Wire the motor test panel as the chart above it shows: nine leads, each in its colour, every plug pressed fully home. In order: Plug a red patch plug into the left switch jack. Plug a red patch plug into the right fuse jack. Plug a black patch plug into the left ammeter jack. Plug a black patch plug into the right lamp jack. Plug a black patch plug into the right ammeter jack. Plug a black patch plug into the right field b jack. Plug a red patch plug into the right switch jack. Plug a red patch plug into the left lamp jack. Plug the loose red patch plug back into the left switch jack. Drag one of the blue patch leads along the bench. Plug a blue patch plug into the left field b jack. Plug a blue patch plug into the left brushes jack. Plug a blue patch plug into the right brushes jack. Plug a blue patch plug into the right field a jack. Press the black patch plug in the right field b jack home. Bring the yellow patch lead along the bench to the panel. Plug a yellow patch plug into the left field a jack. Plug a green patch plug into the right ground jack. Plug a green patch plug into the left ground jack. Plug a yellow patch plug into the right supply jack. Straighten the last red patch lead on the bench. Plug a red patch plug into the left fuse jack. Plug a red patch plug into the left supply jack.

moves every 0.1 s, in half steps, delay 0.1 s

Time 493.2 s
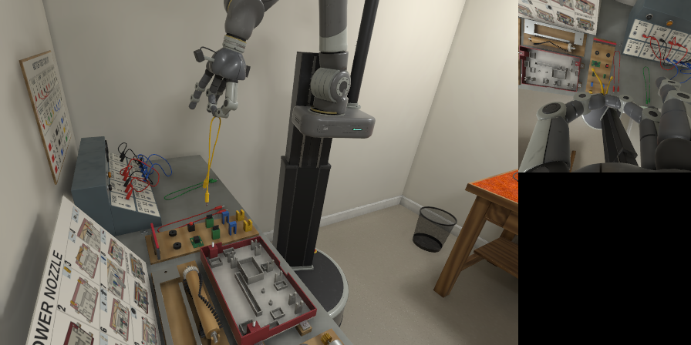C526 R470547444475597494445491583000t500490659i530595677m500507663r470594676e553436508

B500500421
B500500420
B500500420
B500500421
B500500423
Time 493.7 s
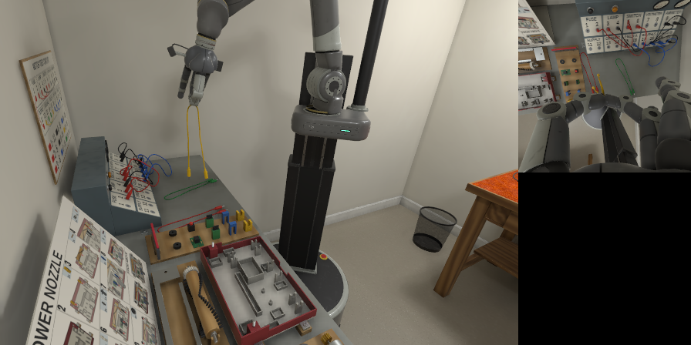C526 R447547479475597501473491596000t500490659i530595677m500507663r470594676e545436514

B500500426
B500500430
B500500434
B499500440
B499500446
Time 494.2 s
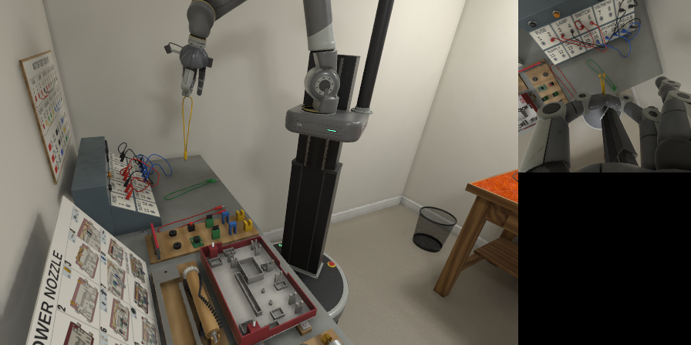C526 R435547514476597508500492600000t500490659i530595677m500507663r470594676e540436522

B500500453
B500500460
B500500469
B500500477
R501500497 B500500486
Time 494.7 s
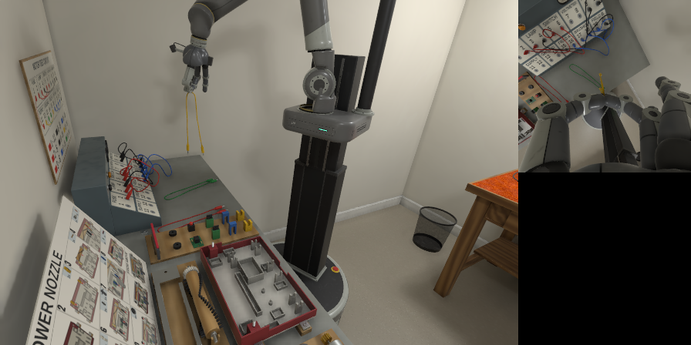C526 R434547536478597512516492598000t500490659i530595677m500507663r470594676e538436527

hold
hold
hold
hold
hold
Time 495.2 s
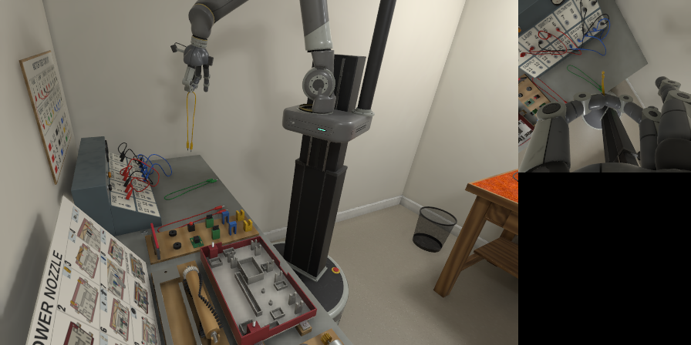C526 R434548538478597512517491598000t500490659i530595677m500507663r470594676e537436528

hold
hold
hold
hold
hold
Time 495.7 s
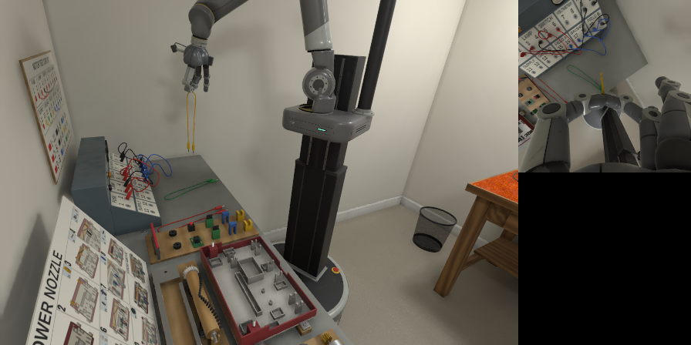C526 R434548537478597512517491598000t500490659i530595677m500507663r470594676e537436528

hold
hold
hold
hold
hold
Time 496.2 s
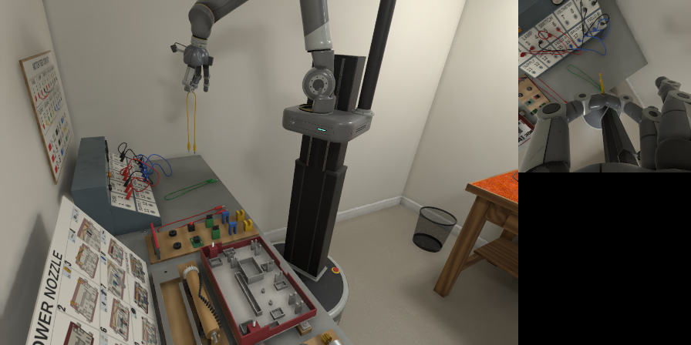C526 R434548537478597512517491598000t500490659i530595677m500507663r470594676e537436528

hold
hold
hold
hold
hold
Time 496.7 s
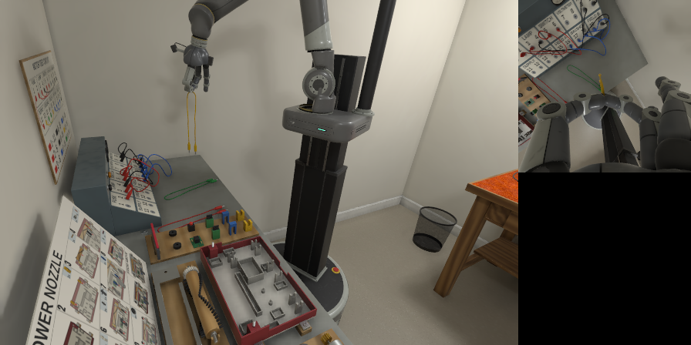C526 R434548537478597512517491598000t500490659i530595677m500507663r470594676e537436528

hold
hold
hold
hold
hold
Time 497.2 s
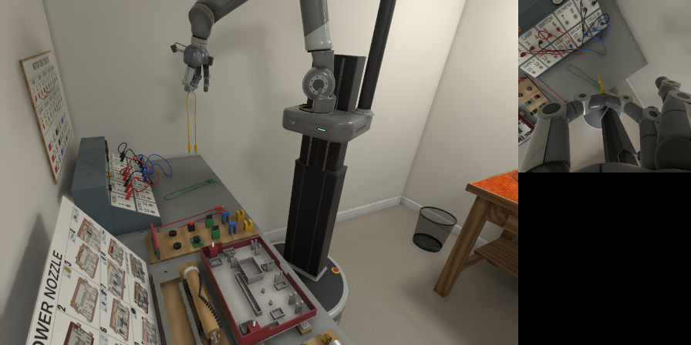C526 R434548538478597512517491598000t500490659i530595677m500507663r470594676e537436528

hold
R506534504
R514570506
R517584507
R514580506
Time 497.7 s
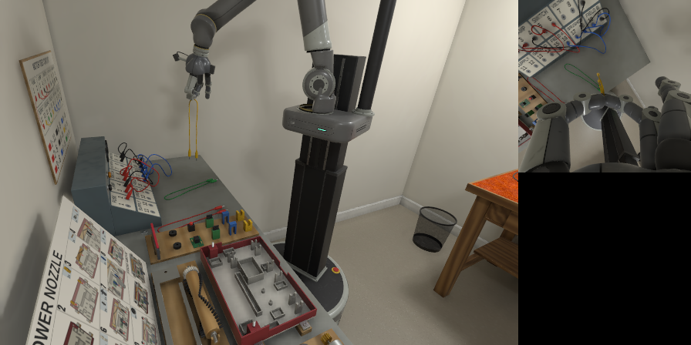C526 R435558538478597512517491598000t500490659i530595677m500507663r470594676e535437529

R516580505
R514576506m500486491
R508566507
R501556511
R493548517
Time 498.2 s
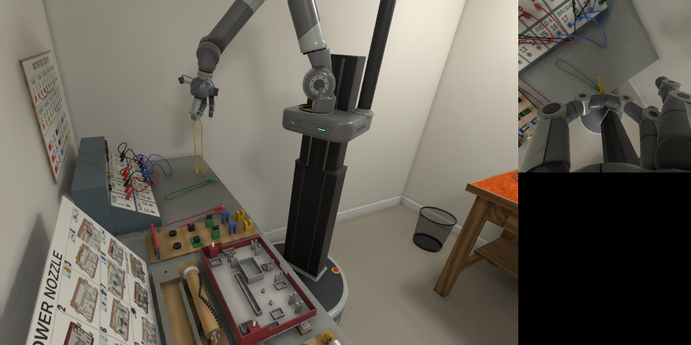C526 R438578540478597512517491598000t500490659i530595677m500507663r470594676e524441530

R488546524
R482556539501504502500t500507495e448528522
R476568550501508502500
R471576558502516504500
R472578559505522506500
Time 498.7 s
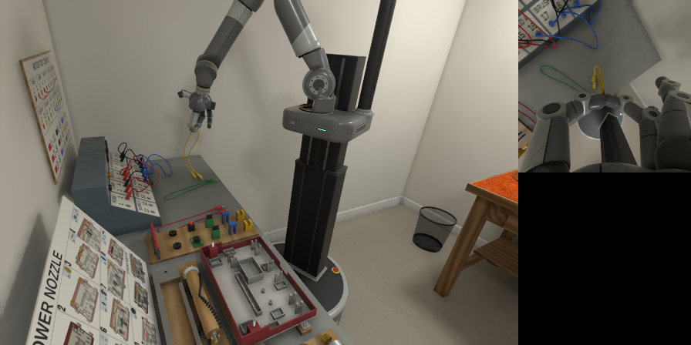C526 R433595551478597514522491597000t500490659i530595677m500507663r470594676e510448534

R472578559507526505500
R472578559507528505500
R470580560508528507500
R470580560506526508500
R469578558506526508500
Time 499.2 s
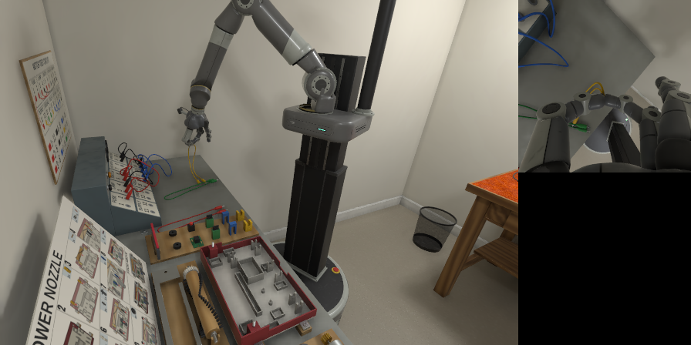C526 R425617567479595524546488588000t500490659i530595677m500507663r470594676e489465531

R471576562508528507500
R470574560507526505500
R469570558507524505500
R471562558505524506500
R474554554505522506500
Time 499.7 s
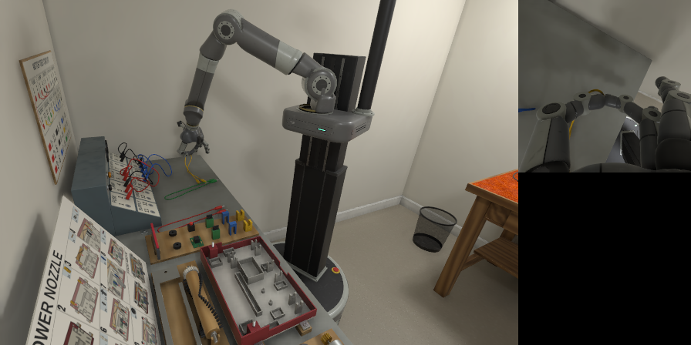C526 R417638584482592534566486574000t500490659i530595677m500507663r470594676e473488529

R475546549505518506500e476564510
R478538540505514504500
R486526530504510503500
R491516518
R496506506501502502500
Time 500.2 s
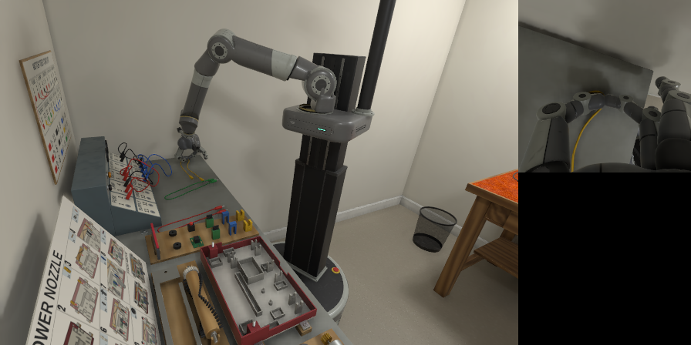C526 R412649595484591539576486563000t500490659i530595677m500507663r470594676e467504533

R499500503
hold
hold
hold
hold
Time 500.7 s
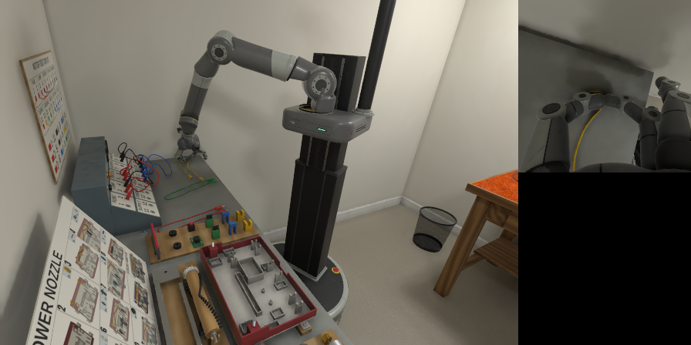C526 R411649596484591539577486563000t500490659i530595677m500507663r470594676e466506533

hold
R501500502
hold
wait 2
Rt500506496i500503498m500488492r500503499
Rt500499497i500514492m500498495r500515493
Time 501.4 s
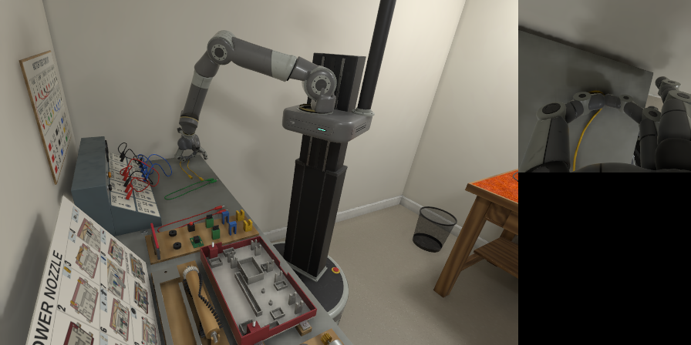C526 R411649596484591539577486563000t500490659i530595677m500507663r470594676e466506533

Rt500491499i500517491m500509497r500518490
Rt500488500i500522486m500513498r500521487
Rt500488501i500518487m500513500r500516489
Rt500493500i500513490m500508500r500513490
Rt500497500m500503500r500507494
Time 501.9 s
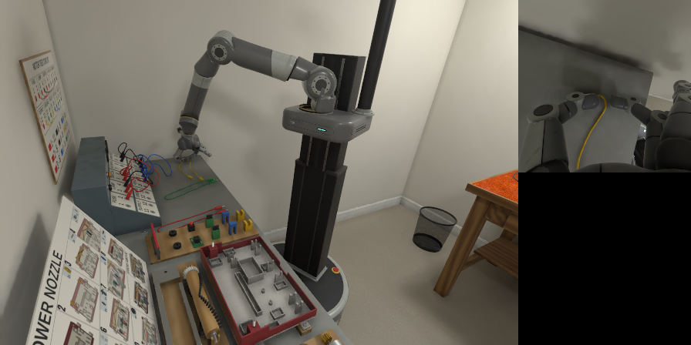C526 R411649596484591539577486563017t500479658i530620661m500519660r470620661e466506533

Ri500503497
R500494500
R500482500
R499470498t500501500
R495462494r500502498
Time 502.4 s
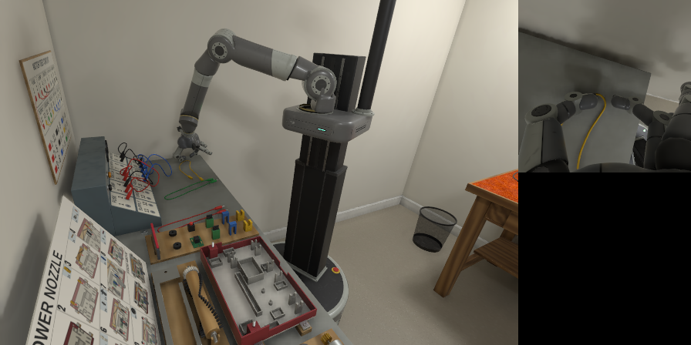C526 R411647596484590539577486563021t500477658i530624657m500521660r470623659e467504533

R488448486495500503500
R484428472482500509500
R486420460476500506500r500503497
R496424448478500493500
R507442438479502481500e532454533
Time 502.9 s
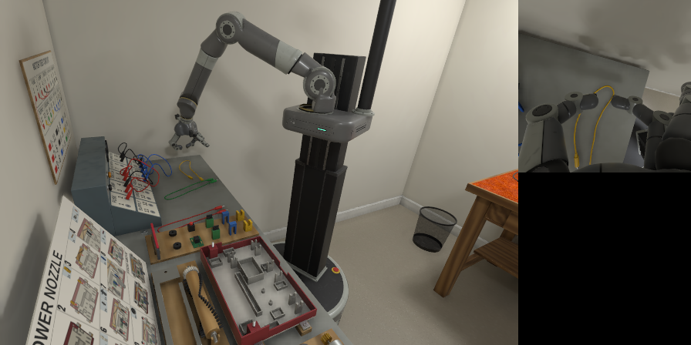C526 R408629589481594528577496564020t500478658i530624657m500521660r470622659e474488540

R517464433477502473500e522476534
R527480434474502471500
R531490433472502472500
R531498428472502472500
R529506429473502469500
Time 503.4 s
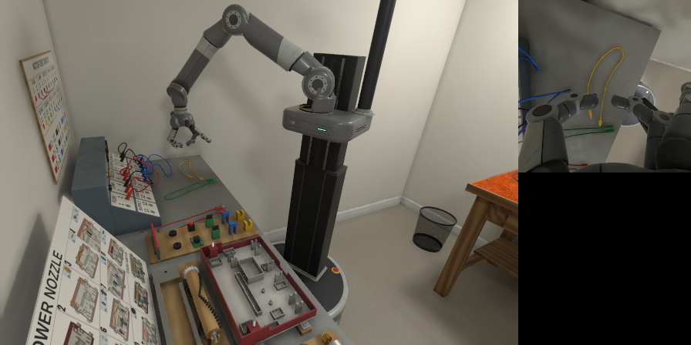C526 R415622570504600507577492563020t500478658i530624657m500521660r470622659e479482546

R526512433473502469500
R524516436474504471500
R518518443475504472500
R515520454478504475500
R510524468484504481500
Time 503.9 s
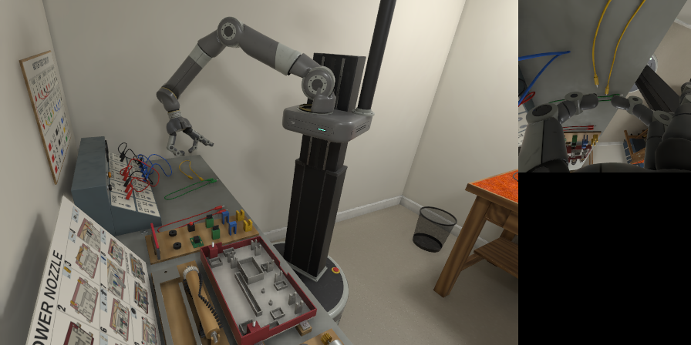C526 R422625552530594484576486564020t500478658i530624657m500521660r470622659e474492549

R504526478487502488500
R504520487492500493500e492534515
Re497518511
R500502500
hold
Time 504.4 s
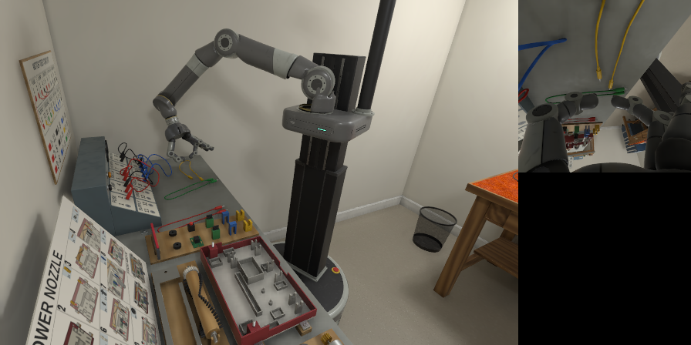C526 R423629548538590477575484564020t500478658i530624657m500521660r470622659e471502551

hold
R503520496491500491500
R506542495483498484500
R506554495479496481500
R506550495479496481500
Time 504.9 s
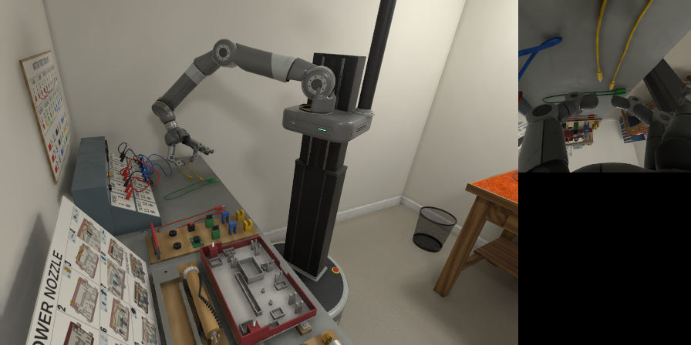C526 R424635547545584470573484566020t500478658i530624657m500521660r470622659e469512553

R508548494480496483500
R506546495483496484500
R504542495487498488500
R503534496
R502524499
